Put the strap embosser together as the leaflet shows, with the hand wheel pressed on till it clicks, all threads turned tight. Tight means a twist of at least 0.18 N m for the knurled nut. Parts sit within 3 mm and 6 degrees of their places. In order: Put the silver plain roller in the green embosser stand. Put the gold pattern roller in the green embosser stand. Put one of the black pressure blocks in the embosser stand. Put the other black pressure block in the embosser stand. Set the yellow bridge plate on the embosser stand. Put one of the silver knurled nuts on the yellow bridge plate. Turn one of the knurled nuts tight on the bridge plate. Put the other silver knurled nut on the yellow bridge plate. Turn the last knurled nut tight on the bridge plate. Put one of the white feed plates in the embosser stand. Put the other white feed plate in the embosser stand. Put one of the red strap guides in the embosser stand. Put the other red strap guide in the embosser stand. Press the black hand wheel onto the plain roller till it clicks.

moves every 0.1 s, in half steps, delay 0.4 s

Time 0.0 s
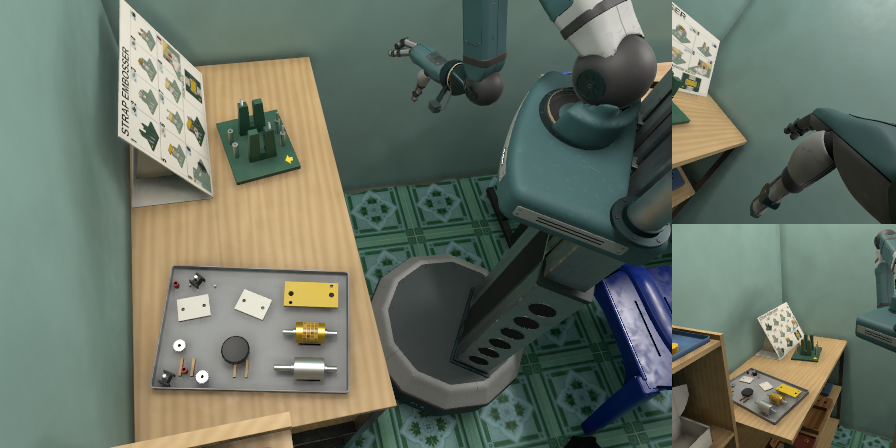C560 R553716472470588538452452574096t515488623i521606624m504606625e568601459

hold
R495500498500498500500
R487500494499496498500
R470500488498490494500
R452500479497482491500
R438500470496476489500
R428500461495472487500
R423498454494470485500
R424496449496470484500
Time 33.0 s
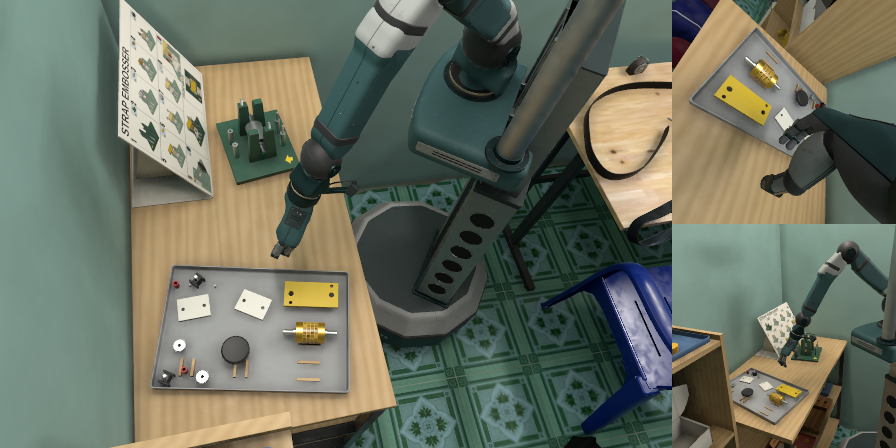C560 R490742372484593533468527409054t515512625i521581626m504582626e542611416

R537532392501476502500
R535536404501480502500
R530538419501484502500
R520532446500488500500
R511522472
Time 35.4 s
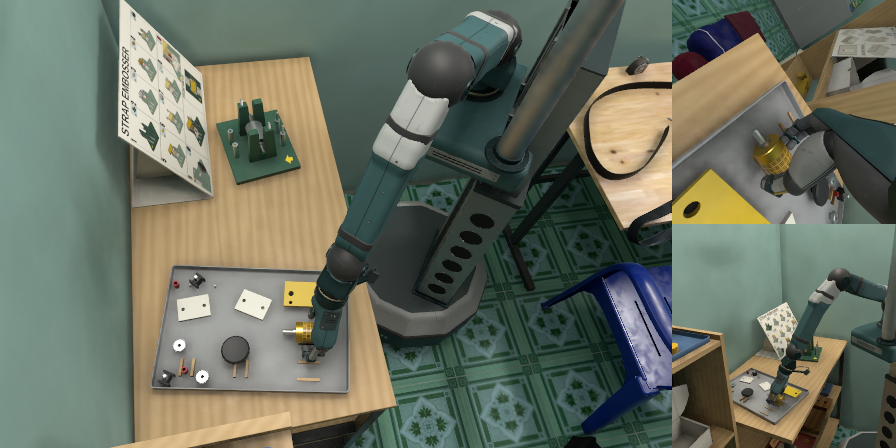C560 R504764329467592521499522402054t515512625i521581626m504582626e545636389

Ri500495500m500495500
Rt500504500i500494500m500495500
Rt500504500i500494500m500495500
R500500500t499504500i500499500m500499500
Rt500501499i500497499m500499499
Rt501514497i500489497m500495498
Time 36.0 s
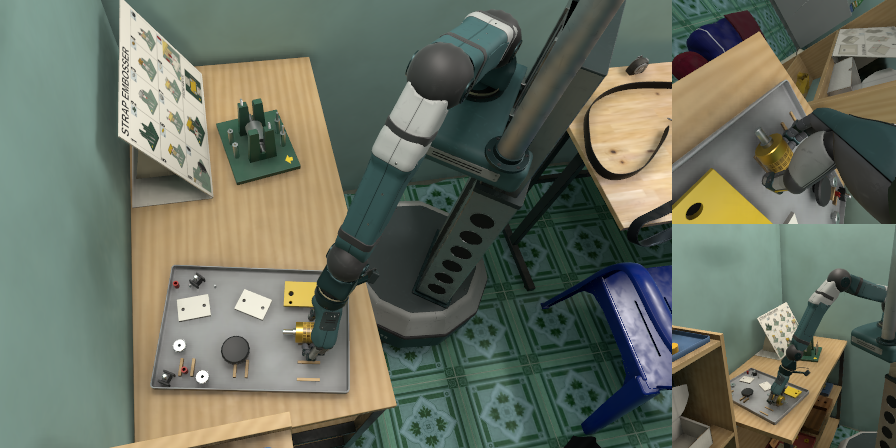C560 R504765329467592521498522402045t516517625i521576626m504577626e545637389

Rt502527493i500480495m500489497
Rt503535488i499475492m500486496
hold
Rt503535488i499475492
hold
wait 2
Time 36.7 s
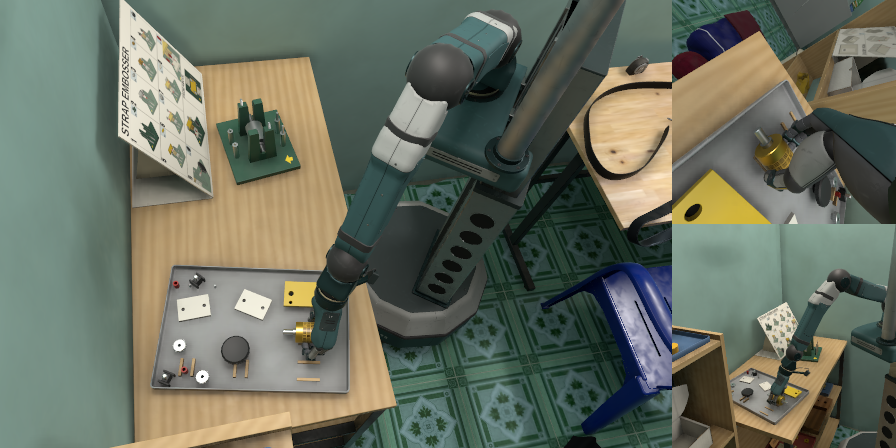C560 R504765329467592521499522402038t515521624i521573625m504574625e545637388

R500490500
R501482502
R498468505
R495456517498502501500
R489448540496508501500
R480452567494514502500
R472460591494520500500
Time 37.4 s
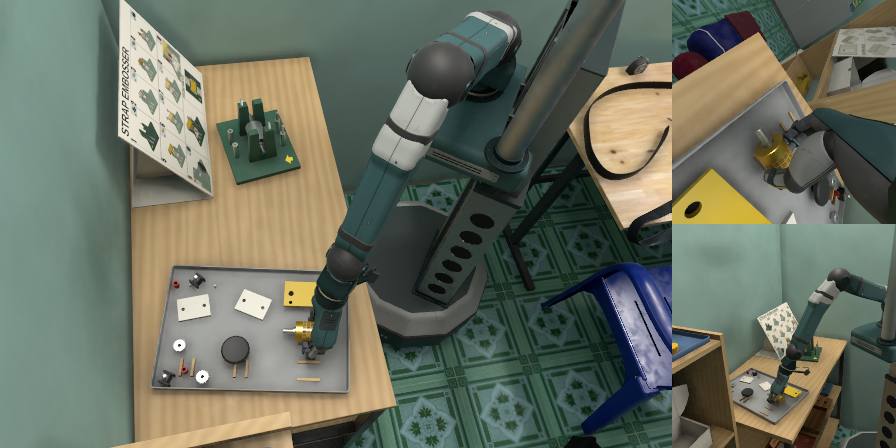C560 R504763329467592521499522402037t516521624i521573625m504574625e546636389

R467468606494524500500
R466468609494524502500
R464468609494524502500
R463468612494526502500
R463470612494528502500
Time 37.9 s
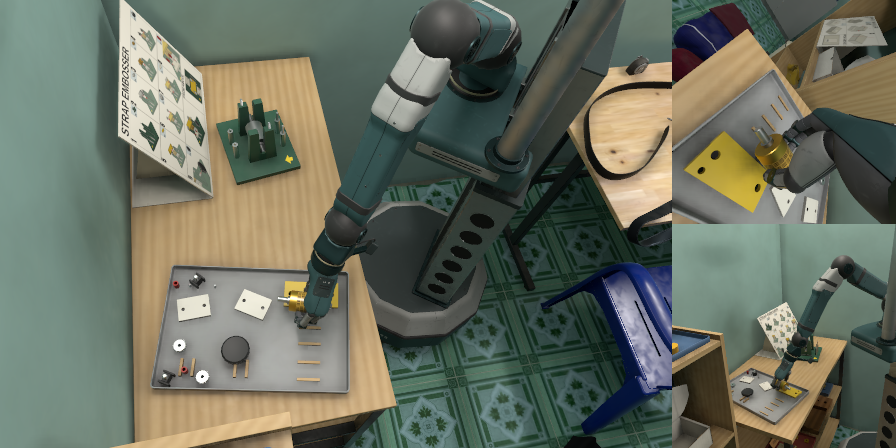C560 R499753344469593521487518402037t516521624i521573625m504574625e545624397

R463468612494528502500
R463468614495530504500
R463468614495530504500
R463470614495530504500
R463470612495532504500
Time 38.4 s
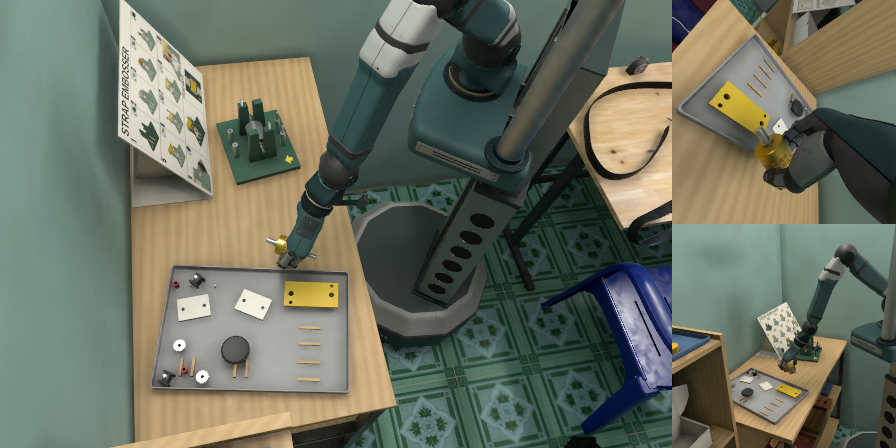C560 R491746372473594522464511407037t516521624i521573625m504573625e541614412

R463468614495532504500
R463468614496532506500
R464468616496532506500
R463470614496532506500
R463468614496532506500
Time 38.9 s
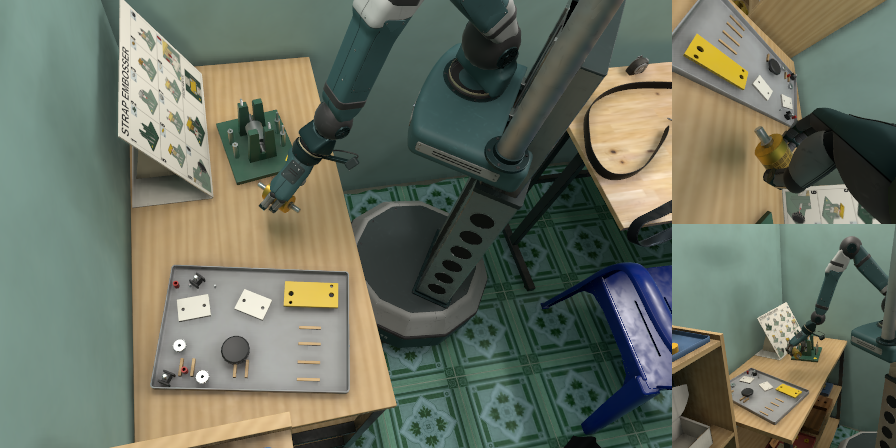C560 R482739400476594524440505420037t517521624i521573625m504573625e540607427

R464470616496532506500
R464468616496532506500t500535488i499475493
R464470611496532506500
R468476604498528505500
R477492581500520504500
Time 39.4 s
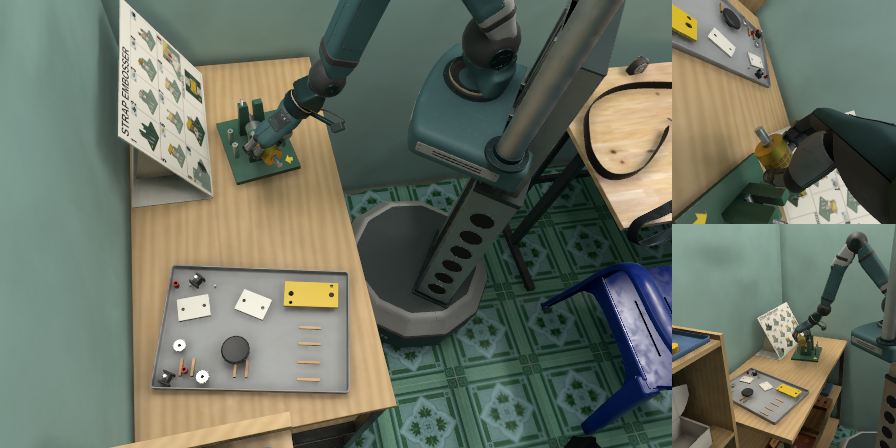C560 R474733428479594526420498441037t517521624i521573625m504573625e540602442

R484506555500514504500
R491514529
R496512512
R501506504
hold
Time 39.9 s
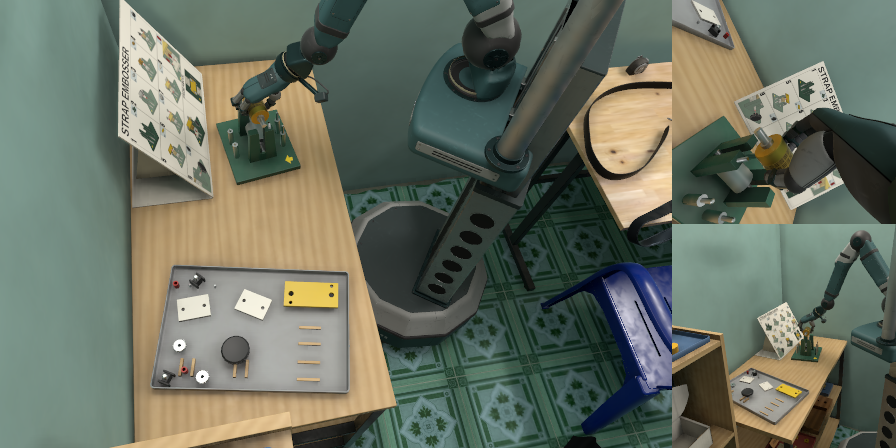C560 R466729452482594527408493461037t515520624i520572625m504573625e541601452

hold
hold
hold
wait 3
R502512499500502504500
R503528501497502510500
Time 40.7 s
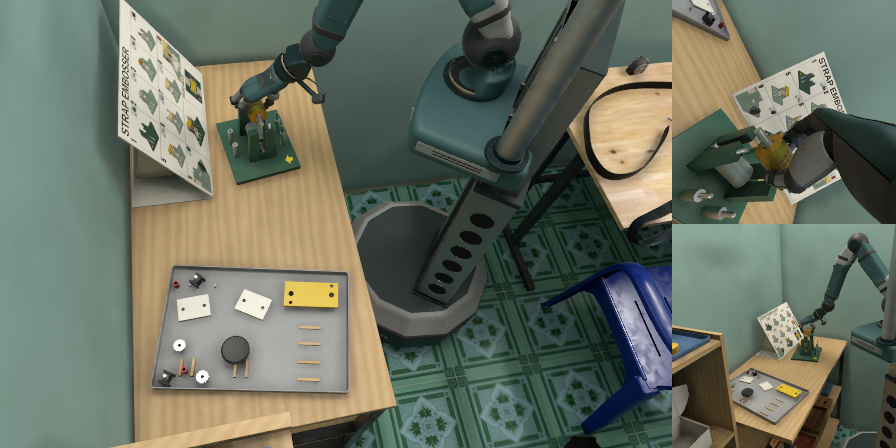C560 R465732454481594528407492463037t515520624i520572626m504573625e537603454

R504530500499502509500
R502524499
R502530499499500503500
R502542499
R501540502
R503528501500500500500
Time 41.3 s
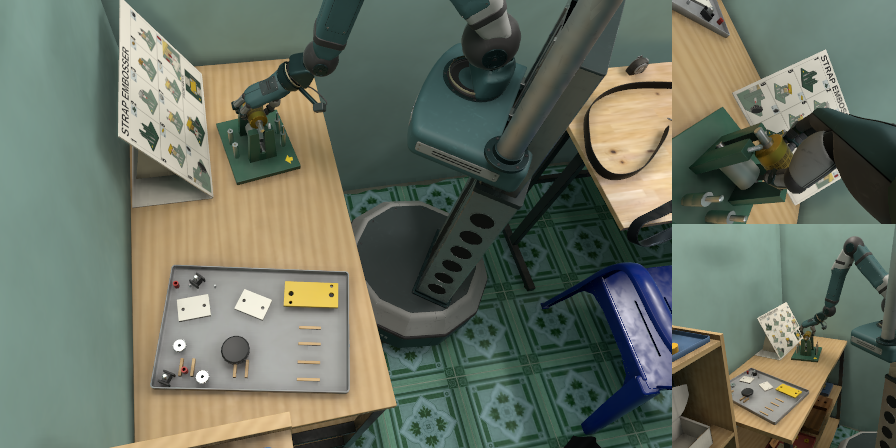C560 R466738454477593527407487464037t515520624i520572626m504573625e532607454

R502510499
hold
hold
R500496500
hold
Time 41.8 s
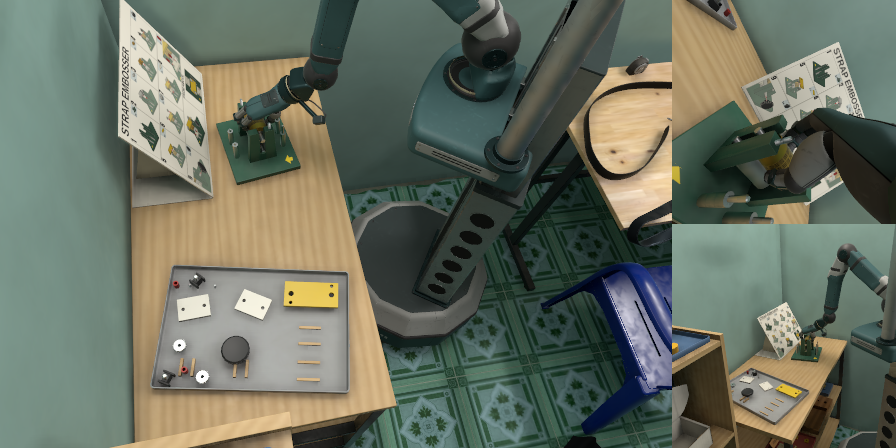C560 R466747454476593527407487465037t515521624i520572626m504573625e524615454

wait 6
Rt502534489i500477493m501489497
R500500500t501517497i500489498m500494499
Rt500499500i500501500m499500500
Rt500498500i500502500m500502500
Rt500497500i500505500m500505500
Rt500492500i500509500m501510500
Rm500508500
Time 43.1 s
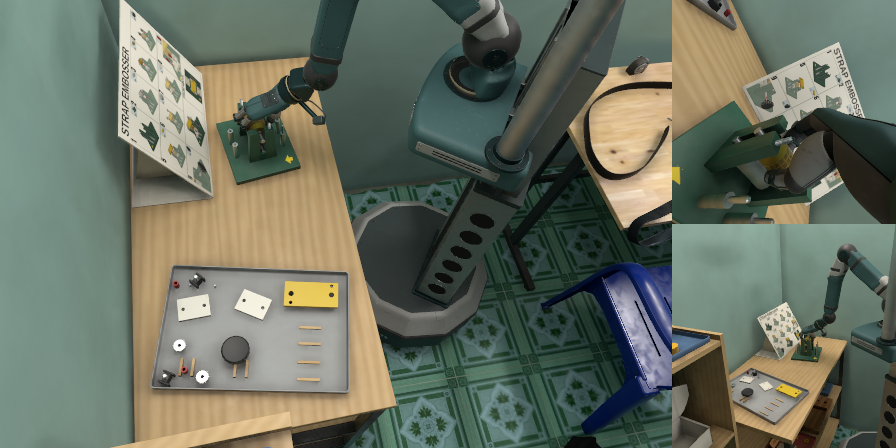C560 R465747454476593527407487464038t515520624i520572626m504574625e524615454

Rt500496500i500504500m500502500
Ri501500500
Rt500502500
hold
hold
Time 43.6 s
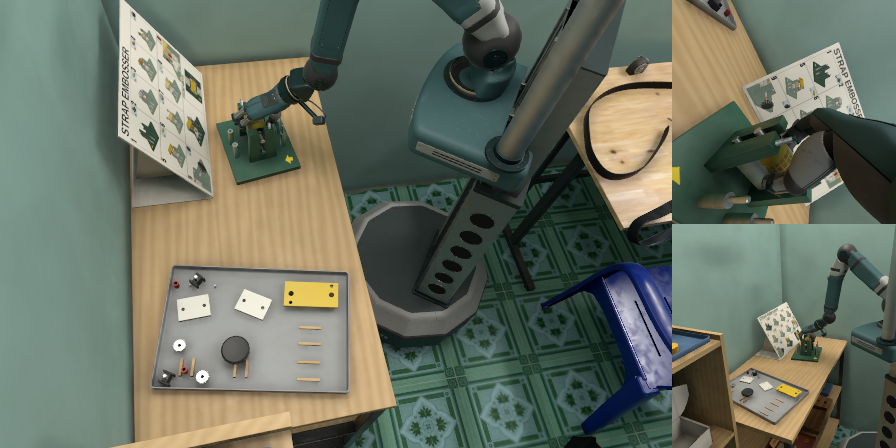C560 R465747454476593527407487464055t515512625i520581626m504582625e524615454

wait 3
R503492501
R503480501
R500462500
R500448500
R504440492497500499500
R509440479497498497500
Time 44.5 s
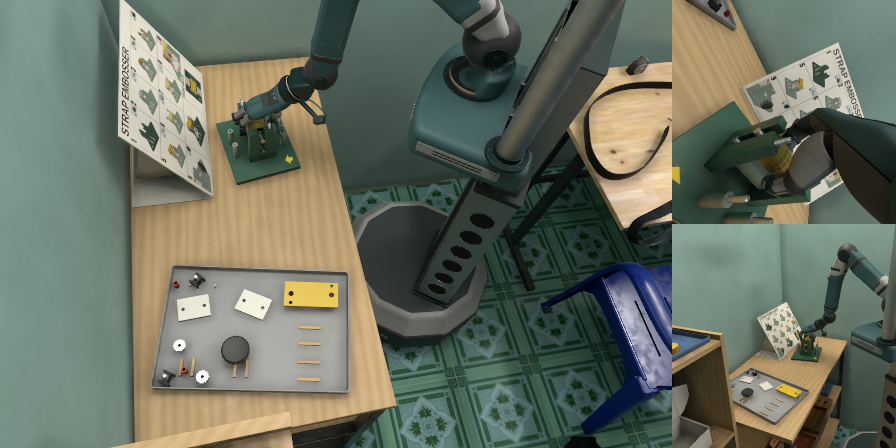C560 R466746454476593527407487464053t515513625i521581626m504581625e524615454

R519450454492496495500
R530462431488496492500
R538472413485494488500
R541476404485494488500
R543478397484492487500
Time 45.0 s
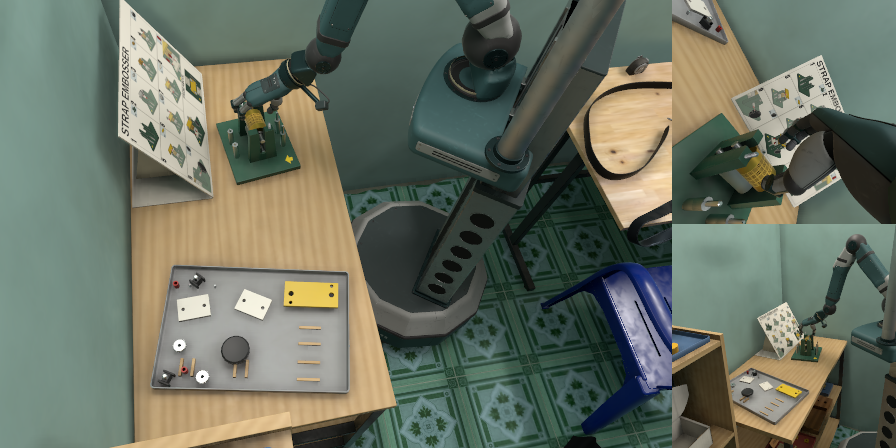C560 R467732451477594525408487464053t515513625i521581626m504581625e535605453

R544478394484492487500
R544478394486492486500
R542478395488492485500
R541478397488492485500
R539480404490494485500
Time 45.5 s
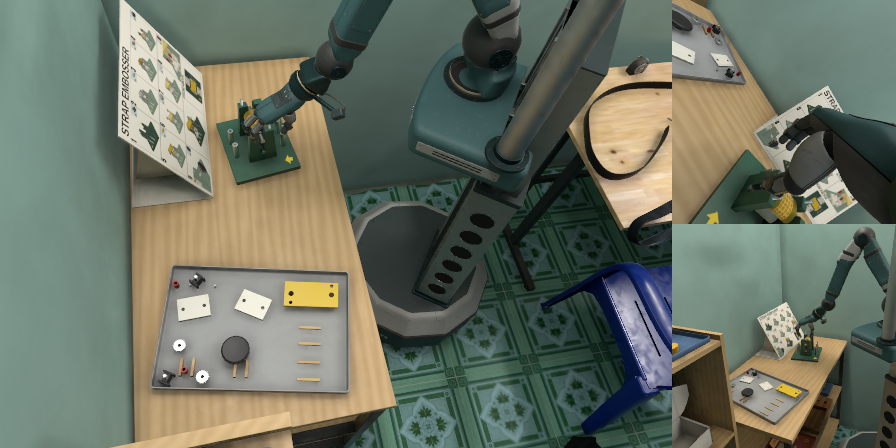C560 R477726428486598512409492460053t515513625i521581626m504581625e547597446

R532486424491494488500
R521490447495496493500
R511496472
hold
hold
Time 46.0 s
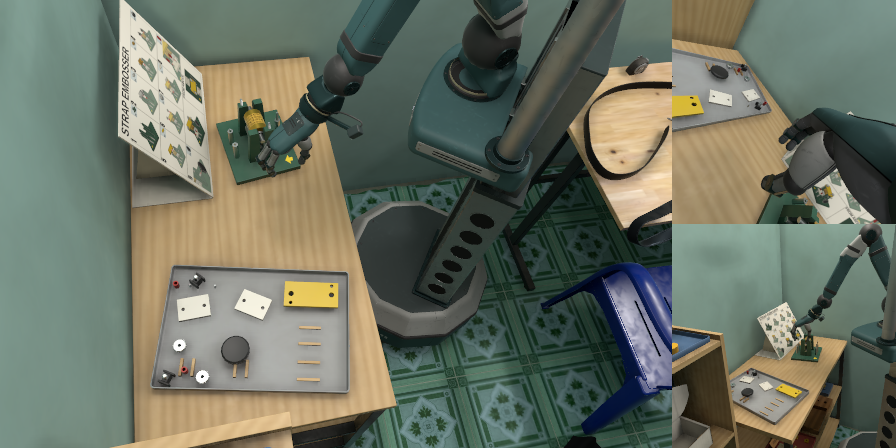C560 R488720403498600502411499455053t515513625i521581626m504581625e556594440

R501500497
hold
hold
hold
hold
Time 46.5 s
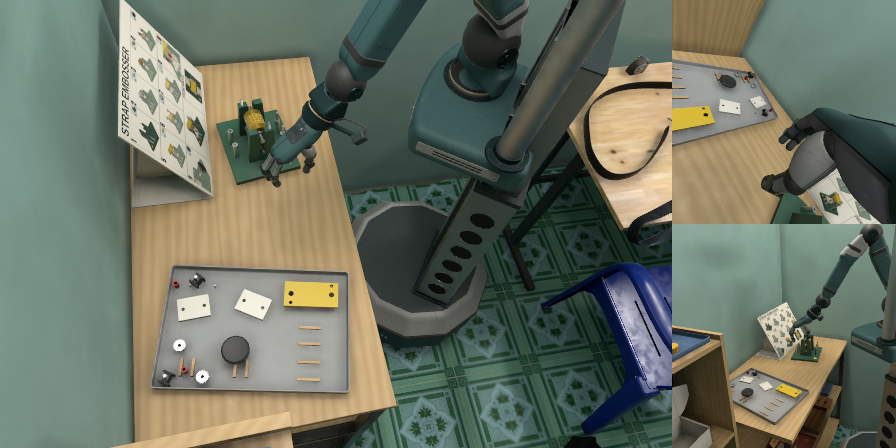C560 R490719399500600500411500453053t515513625i521581626m504581625e557594438

hold
B500500498
B500500491
R500500500 B500500481
B500500470
B500500461
B500500452
R501500502 B500500444
B500500436
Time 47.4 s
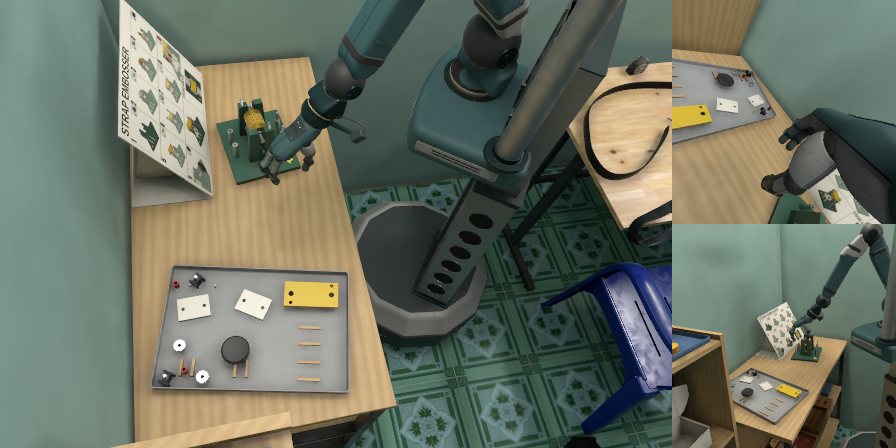C560 R489719401500600500410500456053t515513625i521581626m504581625e557594439

R499500503 B500500430
B500500425
B500500421
B500500418
B500500416
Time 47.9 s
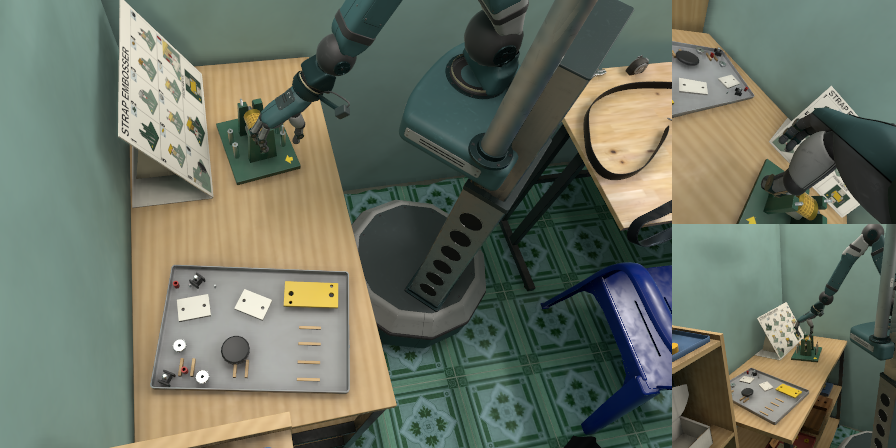C560 R482720422500600500404500472053t515513625i521581626m504581625e556594447

B500500416
B500500416
B500500418
B500500422
B500500427
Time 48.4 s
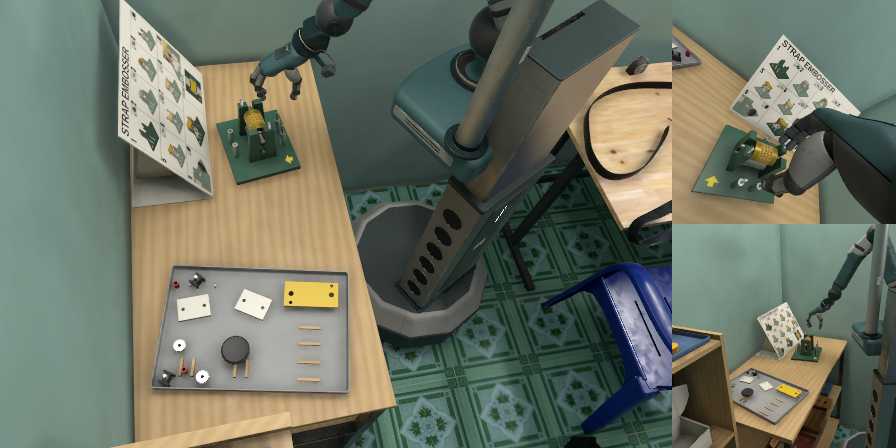C560 R480720457500600500400500501053t515513625i521581626m504581625e558594460

B500500433
B500500439
B500500447
B500500456
B500500465
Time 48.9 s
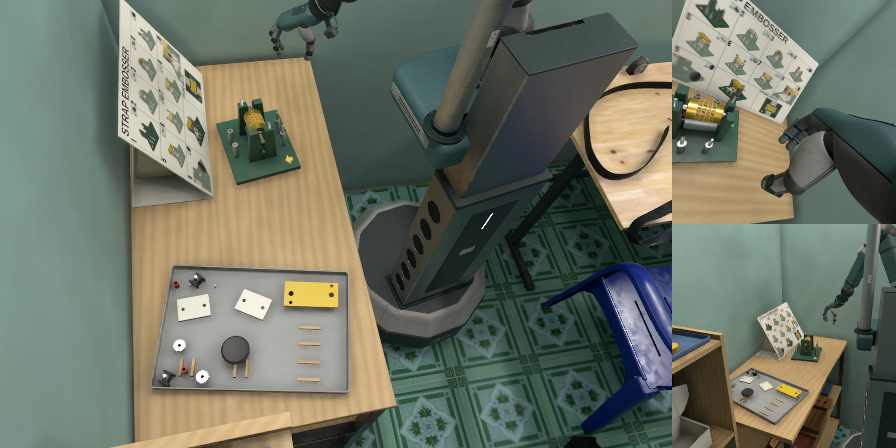C560 R488720492500600500404500530053t515513625i521581626m504581625e563594472

R499500498 B500500474
B500500485
R499500498 B498500495
R499500498500500500500 B488500500
B473500501
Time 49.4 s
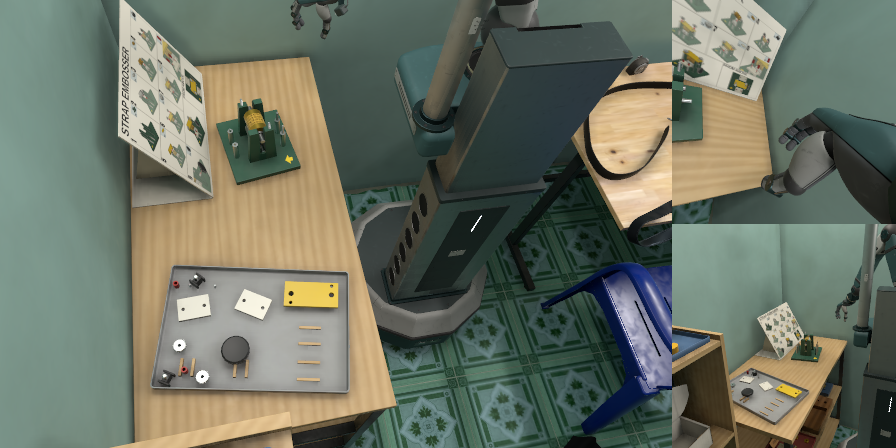C560 R497720512500600500411500546053t515513625i521581626m504581625e568594478

B460500500
B458500500
B466500500
B481500501
B494500503
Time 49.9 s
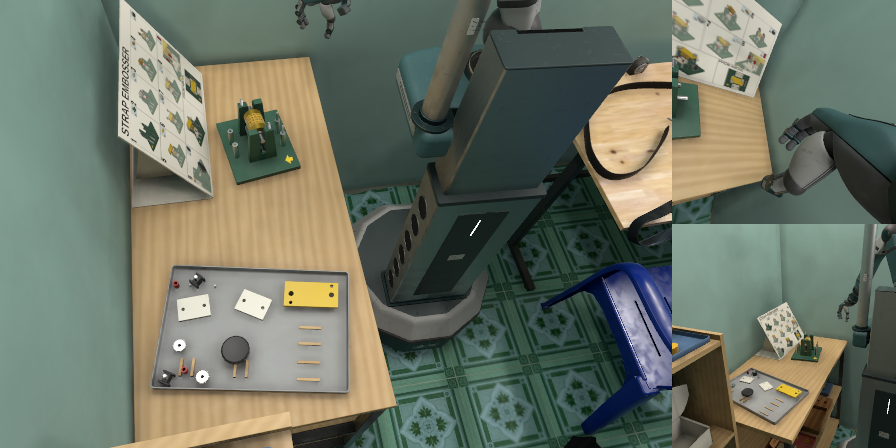C560 R500720510500600500413500549053t515513625i521581626m504581625e570594474

B501500508
B501500515
B500500522
B500500529
B500500535
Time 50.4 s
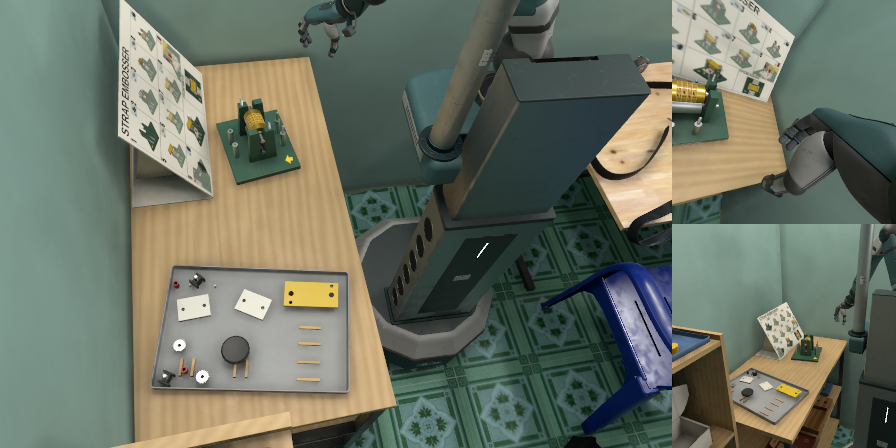C560 R502720495500600500413500549053t515513625i521581626m504581625e572594460

R500500500 B500500541
B500500547
B500500554
B500500559
B500500564
